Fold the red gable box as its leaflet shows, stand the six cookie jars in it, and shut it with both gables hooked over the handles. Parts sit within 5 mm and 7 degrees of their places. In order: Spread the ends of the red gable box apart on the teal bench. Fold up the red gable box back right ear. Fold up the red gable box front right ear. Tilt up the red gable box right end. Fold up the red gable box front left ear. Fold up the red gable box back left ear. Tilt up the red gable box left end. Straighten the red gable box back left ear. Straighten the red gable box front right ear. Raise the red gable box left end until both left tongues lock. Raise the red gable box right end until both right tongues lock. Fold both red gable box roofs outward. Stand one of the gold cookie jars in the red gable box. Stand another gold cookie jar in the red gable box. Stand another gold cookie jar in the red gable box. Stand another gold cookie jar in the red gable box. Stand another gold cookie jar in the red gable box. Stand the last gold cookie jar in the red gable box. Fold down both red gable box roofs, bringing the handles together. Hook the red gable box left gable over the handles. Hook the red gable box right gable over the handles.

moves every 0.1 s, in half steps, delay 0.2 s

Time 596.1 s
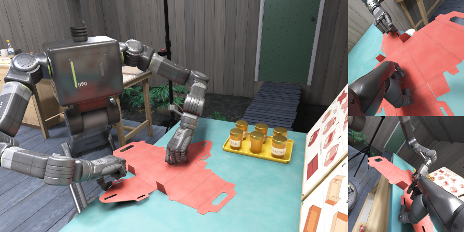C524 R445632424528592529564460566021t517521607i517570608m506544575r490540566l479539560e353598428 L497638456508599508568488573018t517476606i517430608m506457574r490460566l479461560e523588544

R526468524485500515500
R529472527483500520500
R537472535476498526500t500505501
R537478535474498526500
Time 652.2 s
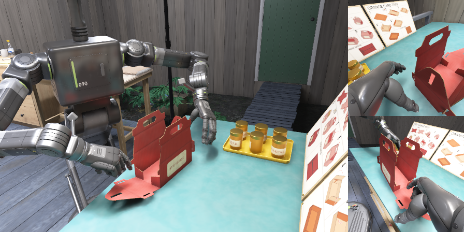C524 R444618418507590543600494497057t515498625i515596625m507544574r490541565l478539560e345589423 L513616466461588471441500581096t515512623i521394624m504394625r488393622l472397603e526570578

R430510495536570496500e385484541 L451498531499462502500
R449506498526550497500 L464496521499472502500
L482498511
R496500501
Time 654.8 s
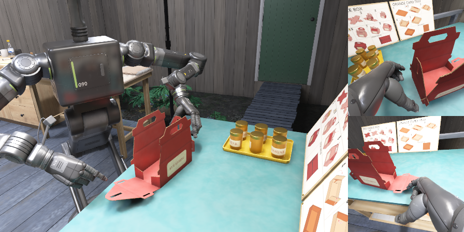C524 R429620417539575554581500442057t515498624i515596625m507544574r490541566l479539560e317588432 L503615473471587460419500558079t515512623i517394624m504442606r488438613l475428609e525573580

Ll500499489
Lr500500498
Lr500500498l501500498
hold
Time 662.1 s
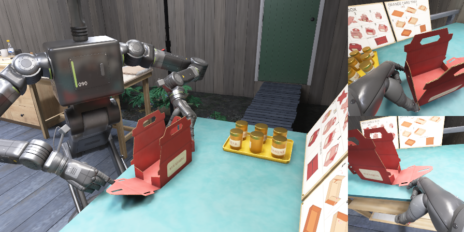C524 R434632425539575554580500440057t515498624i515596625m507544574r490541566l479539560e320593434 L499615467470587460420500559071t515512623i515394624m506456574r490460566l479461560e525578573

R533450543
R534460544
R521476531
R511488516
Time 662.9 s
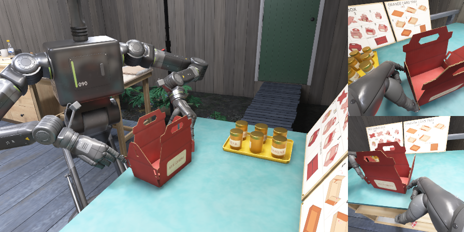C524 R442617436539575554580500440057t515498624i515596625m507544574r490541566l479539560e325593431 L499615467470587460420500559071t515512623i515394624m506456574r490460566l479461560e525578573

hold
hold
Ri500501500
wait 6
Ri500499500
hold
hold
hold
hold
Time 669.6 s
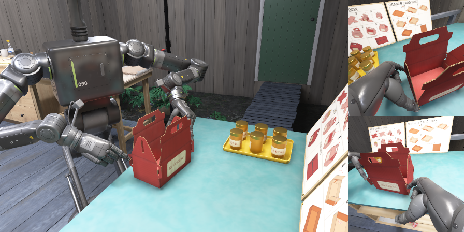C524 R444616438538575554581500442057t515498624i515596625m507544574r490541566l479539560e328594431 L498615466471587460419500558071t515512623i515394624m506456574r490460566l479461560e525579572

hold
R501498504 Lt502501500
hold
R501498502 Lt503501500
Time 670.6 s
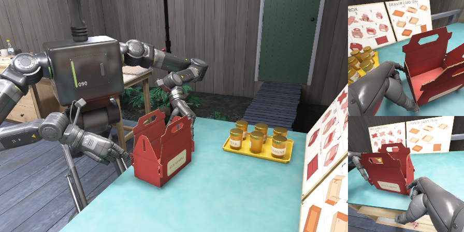C524 R445616439539575554581501442057t515498624i514595625m507544574r490541566l479539560e329595431 L498615466471587460419500558072t514512623i515395623m506456574r490460566l479461560e525579572

R484430430479454500500i500501500 L536424552512550469500t501463500i502536499r500500497l501500497
R505422444473438501500i499501500 L519418530516564462500t501469498i502530497m500500497r500500497
R517436466477444500500 L507436510513556467500t500510498i499488498m500500502r500500502l500500502
R512464482 L502464501509534481500i498475500r500500502l500500502
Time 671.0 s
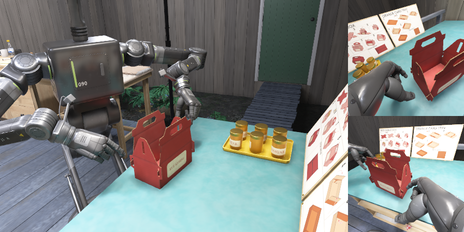C524 R442607429527579554591496459057t515498624i516596625m507544574r490541566l479539560e330588427 L504605475476592471434507575020t515479626i516431626m506456572r490460564l479461558e526566582

R503490495496490501500 Lt499526499i498473500r500500502
R496498501 Lt500514499i500486500
Li500493500
hold
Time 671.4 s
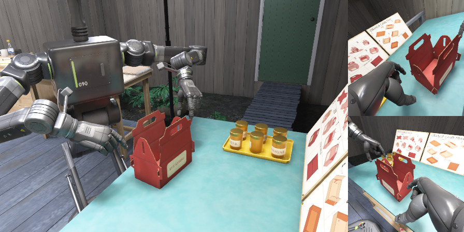C524 R444601425516584552598494479057t515498624i515596625m507544574r490541566l479539560e339584422 L505599476482596480452508587046t515495625i515411626m506456574r490460565l479461559e526563582

hold
R507478490492480500500 L500482500505518488500
R518458482483460499500 L500464500507538475500
R529442479476440496500 L498450492508556462500
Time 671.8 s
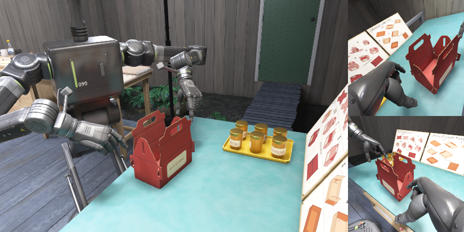C524 R443601426516584552598494479057t515498624i515596625m507544574r490541566l479539560e339584422 L505599476482596481452509587057t515502625i515404626m506456574r490460566l479461559e526563582

R537448485472432496500 L494452485508564454500
R544454496471428492500 L487460477503568447500
R550466508469428488500 L480472468496568443500
R554478520473428485500 L476486459490566443500
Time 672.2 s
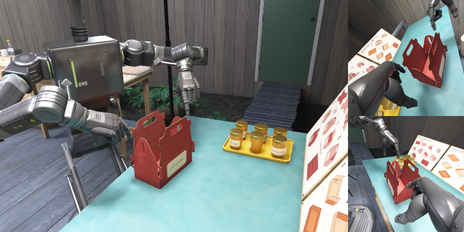C524 R448593422502590543599492513057t515498624i515596625m507544574r490541566l479539560e354578418 L505592475498599489483511598057t515502625i515404626m506456574r490460566l479461559e528563577

R558488529472428481500 L474496451483564442500
R562498534474430481500 L474504447482562443500
R560502537476434480500 L475508449480558445500
R541500526483454486500 L481504464487540462500
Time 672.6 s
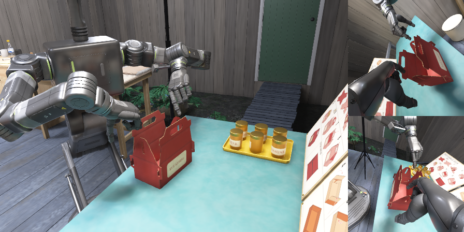C524 R459588425495597522577490563057t515498624i515596625m507544574r490541566l479539560e375572418 L503589466531592476535512593057t515502625i515404626m506456574r490460566l479461559e530566568

R516500512 L491500484493518483500
hold
hold
hold
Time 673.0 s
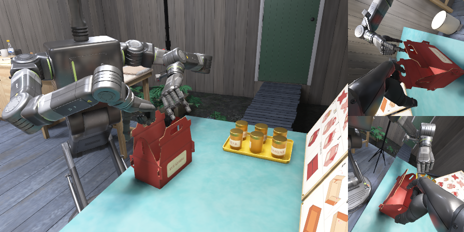C524 R467589429498599512558491581057t515498624i515596625m507544574r490541566l479539560e388568422 L501589459542582461558509581057t515502625i515404626m506456574r490460566l479461559e530569563

L499498502500500500500
hold
R496496501
R496496501
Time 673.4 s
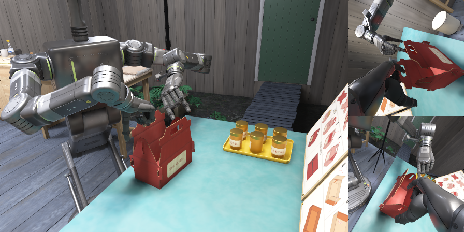C524 R467589428498599512558491581057t515498624i515596625m507544574r490541566l479539560e387568422 L501589459542582461558509581057t515502625i515404626m506456574r490460566l479461559e530569563

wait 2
R506518521500502500500e498510501 L490518480500502500500
R514540540500504500500e497526505 L483540461500504500500
R512566540e492540509 L485566461
R500568523 L495568476
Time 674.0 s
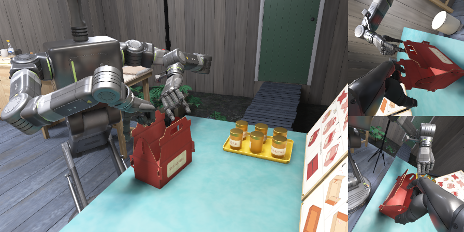C524 R467589429498599512558491581057t515498624i515596625m507544574r490541566l479539560e387569422 L500590458542582461558509581057t515502625i515404626m506456574r490460566l479461559e529570563

R481546520 L513546482
R464512527 L527510478
R454492534 L539492468
R448498536 L544496464
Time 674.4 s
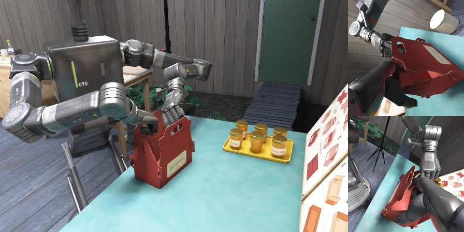C524 R467602436498599512559492580057t515498624i515596625m507544574r490541566l479539560e385576423 L501602452542582461559509580057t515502625i515404626m506456574r490460566l479461559e528576559

R448512538 L546514464
R452524535 L546524466e500502485
R459538531 L539538470e499506488
R465542525 L531540477
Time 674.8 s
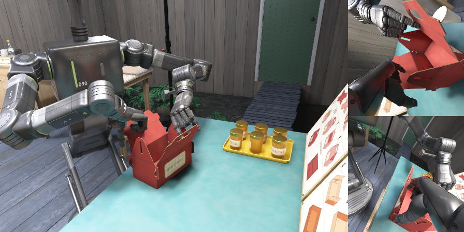C524 R458602442498599512560491580058t515498624i514596625m507544574r490541566l479539560e376580421 L509603445541582460559509580057t515502625i516403626m506456574r490460566l479461559e528576556

R486516510i502499501 L509516493i499502500
R507482494 L488482510499500498500
R526460480 L471458523
R533460476 L464460527
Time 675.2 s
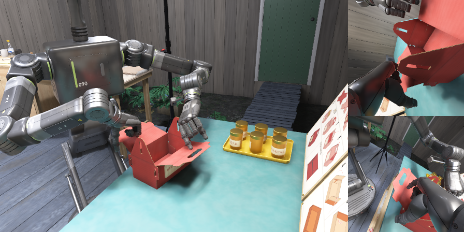C524 R453608446498599512560491580058t515498624i515597625m507544574r490541566l479539560e369586422 L514608442541582460559509580057t515502625i514404625m506456574r490460566l479461559e528577554

R522474483i500499500 L474474520
L486488508i501500500
R499496498i499500500
hold
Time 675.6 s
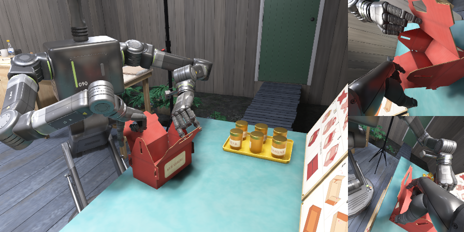C524 R458602442498599513559491580057t515498624i516596626m507544574r490541566l479539560e376581422 L509602446542581460559509580057t515502625i514405625m506456574r490460566l479461559e528575556

Li500499500
hold
L496496501
hold
L494494502
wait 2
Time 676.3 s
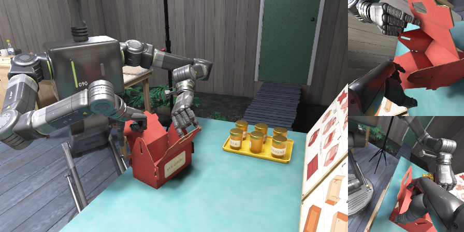C524 R459602442498599512559491580057t515498624i515596626m507544574r490541566l479539560e376581422 L509602446542582460559509580057t515502625i515404625m506456574r490460566l479461559e528575556

L498498501
hold
R490492480 L506492519
R475484443 L518482557
R456476413 L536476590
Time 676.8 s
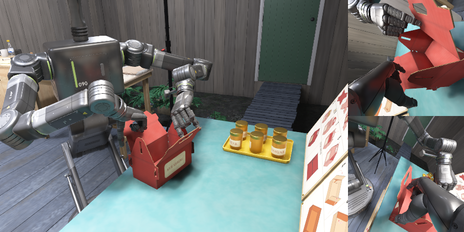C524 R459602442498599512559491580057t515498624i515596626m507544574r490541566l479539560e376581422 L509602446542582460559509580057t515502625i515404625m506456574r490460566l479461559e529575556

R437480404498500499500e455474482 L552480602501498502500
R421480421492504494500e430482483 L561484603506494507500
R407478445485510490500e400492485 L562484601512488511500
R410474482477516484500e384502494 L555480597517482516500
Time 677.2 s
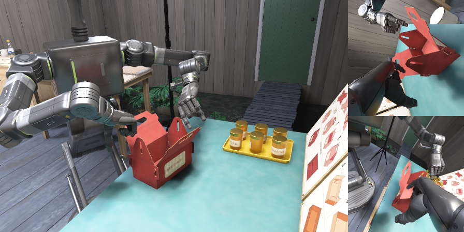C524 R452599429498599512559491580057t515498624i515596626m507544574r490541566l479539560e371577419 L515599459542582460559509580057t515502625i515404625m506456574r490460566l479461559e529568571

R418472511472518481500e380502503 L545480591520478519500
R429472535469518480500 L537480585523474522500
R437474547469518480500 L533482580526474524500
R451480541477516484500 L524486562522478519500
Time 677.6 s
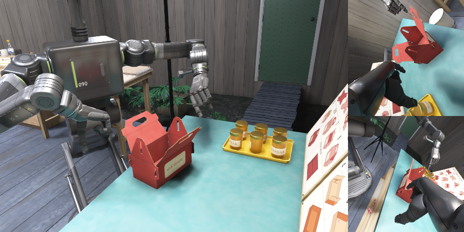C524 R435594423510599496567497575057t515498624i515596626m507544574r490541566l479539560e351577417 L526596480536590474548506588057t515502625i515404625m506456574r490460566l479461559e524556589

R472488525 L512490534
hold
R499500498
R501500496500500500500
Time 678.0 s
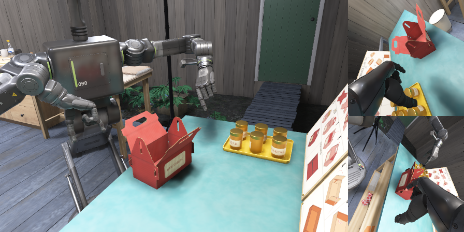C524 R427590429518597481573500569057t515498624i515596626m507544574r490541566l479539560e335576420 L529594491529595488537500593057t515502625i515404625m506456574r490460566l479461559e521550595

R499498498
hold
L505498496501498504500t500498500i500502500
L534502480504486522500t500492500i500508500
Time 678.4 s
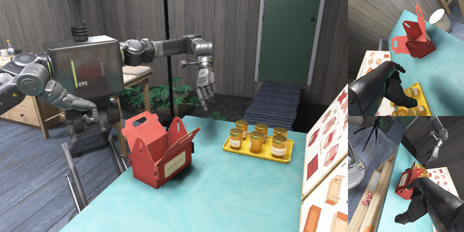C524 R428590428518597481573500569057t515498624i515596626m507544574r490541566l479539560e335576420 L530594491529595489537500593057t515502625i515404625m506456574r490460566l479461559e521550595

L567506458508474543500t500494500i500505500
L588508445510468557500t500491501i500509501m500500499r500500499
L592512442511466561500t500499500i500501500m500500501r500500501
L592520444513466561500t500498500i500503500
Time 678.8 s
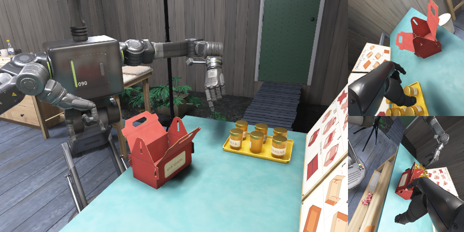C524 R427590429518597481573500569057t515498624i515596626m507544574r490541566l479539560e335576420 L535594488517598493529502596048t516496625i515410626m506456574r490460566l479461559e524554589

L585534448512468557500i500501499m500500501r500500501
L564566461508476543500t500498500i500503500
L539592476505484526500t499500500e500534444
L516576491503492510500t500485499i501515499m500500497r500499498l500500499
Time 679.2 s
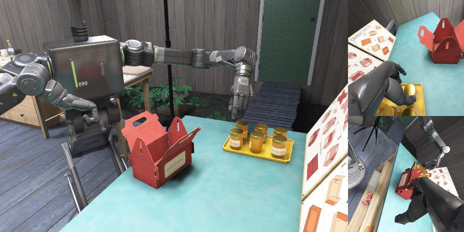C524 R428590428518597481573500569057t515498624i515596626m507544574r490541566l479539560e335576420 L553600477473596500505502600043t516493625i515414625m506456575r490460566l479461559e530565569

L506534500t500501500i500500499m500500499r500499500l500500501
L499504502t500496500i500502500l500500501
Lt500505499i499492500m500500501r500500501
Lt500502499m500500501
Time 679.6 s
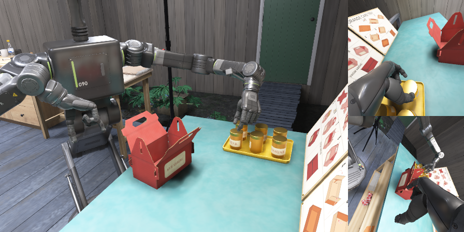C524 R428590428518597481573500569057t515498624i515596626m507544574r490541566l479539560e335576420 L556612475465594500500500600031t515485625i516423625m506456573r490459565l479461559e530570561

L499504502t500503500
L500518508i500499500
L501530510
L500534506
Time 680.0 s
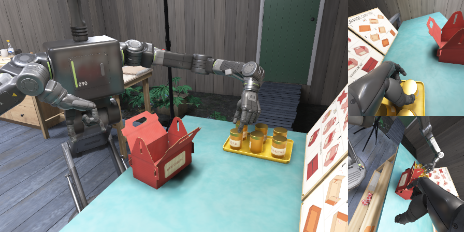C524 R428590428518597481573500569057t515498624i515596626m507544574r490541566l479539560e335576420 L556612475466594500500500600040t515491624i515415625m506456574r490459566l479461560e530570561

L497526503
hold
hold
L498496501
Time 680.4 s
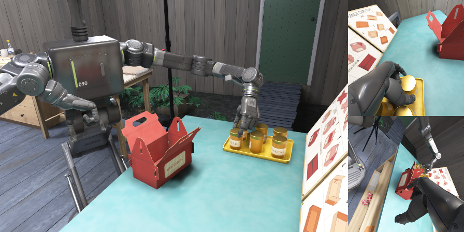C524 R428590428518597481573500569057t515498624i515596626m507544574r490541566l479539560e335576420 L556619476466594499500500600040t515491625i515415625m506456574r490459566l479461560e529572562

hold
Lt500498500i500503500
Lt500496500i500505500
Li500505500
Lt500497500i500505500
Lt500497500i500505500
Lt500497500i500505500
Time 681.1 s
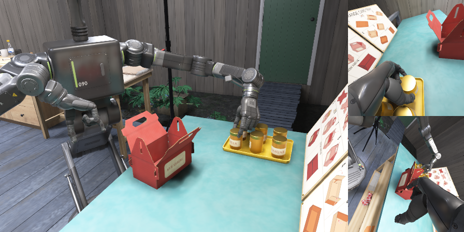C524 R428590428518597481573500569057t515498624i515596626m507544574r490541566l479539560e335576420 L556619476466594499500500600036t515488625i515419625m506456574r490459566l479461560e529572562

Lt500496500i500505500
Lt500498500i500502500
Lt501493499i501507499m500500498r500500498l500500498
Lt501488498i502512498m500500497r500500497
Lt501488498m500500497l501500497
Lt500486498i501514498m500500497r500500497
Lm500500497r500500497l501499497
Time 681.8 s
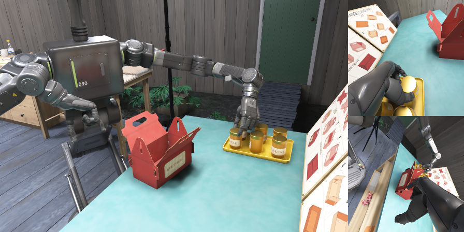C524 R428590428518597481573500569057t515498624i515596626m507544574r490541566l479539560e335576420 L556619476466594500500500600030t515485625i515424625m506456573r490459565l479461559e529572562

Lt501487498m500500497
Lm500500497r500500497l500500498
Lm500500497l500500498
L498486501m500500497r499500497l500500498
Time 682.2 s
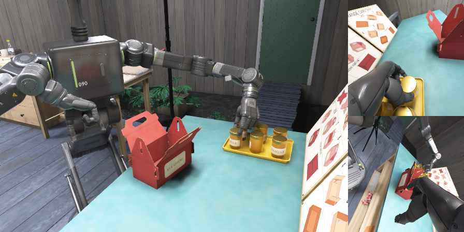C524 R428590428518597481573500569057t515498624i515596626m507544574r490541566l479539560e335576420 L556619476466594499500500600029t515484624i515425625m506456569r491459562l479460556e529572562

L498468501
L496430501m500499497r500499498l500499498
L494386500
L479358498500508500500
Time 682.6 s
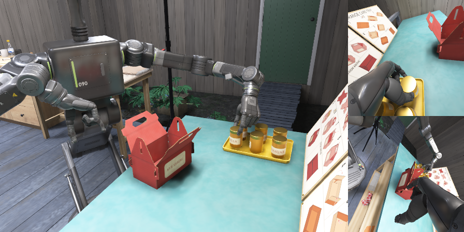C524 R428590428518597481573500569057t515498624i515596626m507544574r490541566l479539560e335576420 L556616476466594500500500600029t515484624i515425625m506456565r490460558l479460553e529572562

L455354496500522500500r499499499l500499499
L421370494501540502500e508462471
L393392489502554501500
L369412486502566499500r500499499
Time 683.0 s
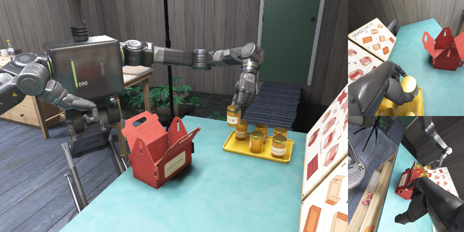C524 R428590428518597481573500569057t515498624i515596626m507544574r490541566l479539560e335576420 L553594476466594501505501600029t515485624i515425625m506455563r490459557l478459551e531565561

L358428483500572500500
L351440474501574502500
L348450463501574502500e490490399
L355464444500570500500e479490383
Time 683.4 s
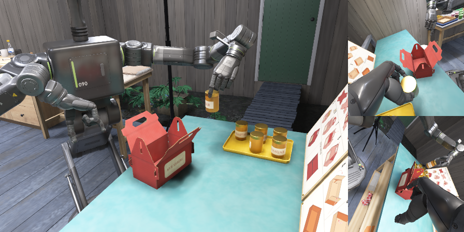C524 R428590428518597481573500569057t515498624i515596626m507544574r490541566l479539560e335576420 L528575473471594516548500588029t515485624i515425625m506455563r490457556l478458551e531561553

L361482428500566500500e466492368
L368508417501562502500e452500362
L383540417501560502500e445498374
L409576437501554502500e450510406
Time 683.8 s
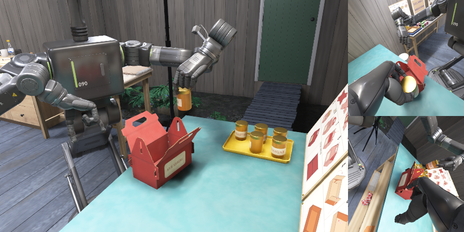C524 R428590428518597481573500569057t515498624i515596626m507544574r490541566l479539560e335576420 L505569464480594527579500562029t515484624i515425625m506455563r490457556l478458551e528559531

L443616468500548500500e463536444
L476612495498534501500e479548477
L493568506498518501500
hold
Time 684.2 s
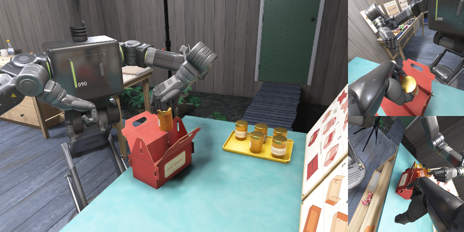C524 R427590428518597481573500569057t515498624i515596626m507544574r490541566l479539560e335576420 L487586451491594534596499526029t515484624i515425625m506455563r490457556l478458551e519561512

hold
hold
hold
hold
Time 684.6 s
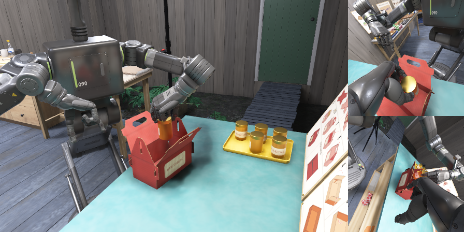C524 R427590428518597481573500569057t515498624i515596626m507544574r490541566l479539560e335576420 L486591452493594533598500521029t515484624i515425625m506455563r490457556l478458551e518565511

hold
L503498503
hold
hold
hold
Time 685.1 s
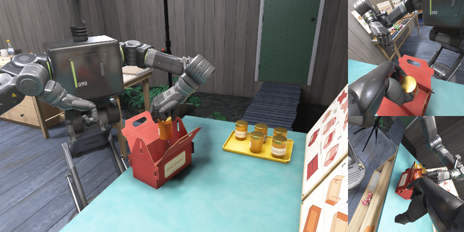C524 R427590428518597481573500569057t515498624i515596626m507544574r490541566l479539560e335576420 L486591452493594533598500522029t515484624i515425625m506455563r490457556l478458551e518565511

L498536501
L496574501
L501596510500504500500
L507586517500508500500
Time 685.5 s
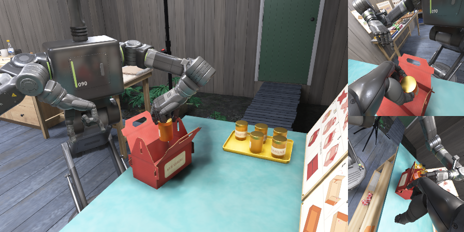C524 R427590428518597481573500569057t515498624i515596626m507544574r490541566l479539560e335576420 L486595452493594533598500522029t515484624i515425625m506455563r490457556l478458551e518566512

L510570520500508500500
L506554519500506500500e502520514
L503540518
L501534516498498501500
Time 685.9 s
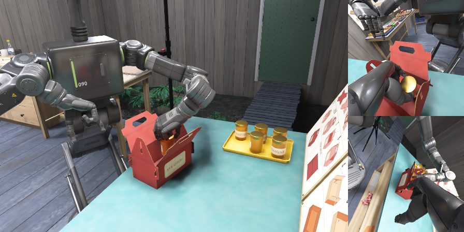C524 R427590428518597481573500569057t515498624i515596626m507544574r490541566l479539560e335576420 L488611454494594534598500518029t515484624i515425625m506455563r490457556l478458551e517574514

L499524519
L497518520
L498510515
L500510506
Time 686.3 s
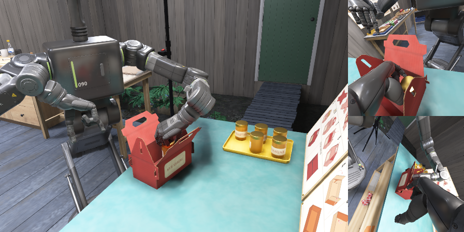C524 R427590428518597481573500569057t515498624i515596626m507544574r490541566l479539560e335576420 L488617457493594534598501518029t515484624i515425625m506455563r490457556l478458551e518577518

hold
L498500501
hold
hold
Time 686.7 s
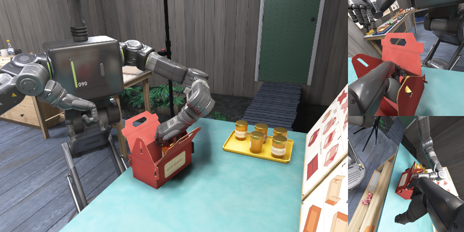C524 R427590428518597481573500569057t515498624i515596626m507544574r490541566l479539560e335576420 L488619458493594533598501518029t515485624i515425625m506455563r490457556l478458551e519579519

hold
Lt500493499i501507499
L501498502t501500500i500501500
Lt500501500i500499500
Lt500501500i500498500
Lt500502500i500498500
Lt500503500i500497500
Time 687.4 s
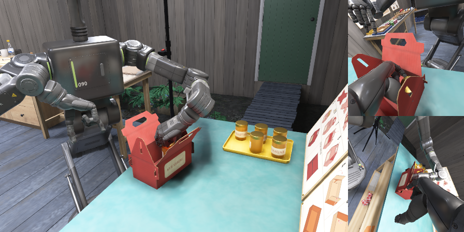C524 R427590428518597481573500569057t515498624i515596626m507544574r490541566l479539560e335576420 L488619458493594533598501518032t516487624i515423625m506455563r490457556l478458551e519579519

Lt500504500i500497500
hold
Lt500503500
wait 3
L501498502
hold
L501492502
L501480502t501500500
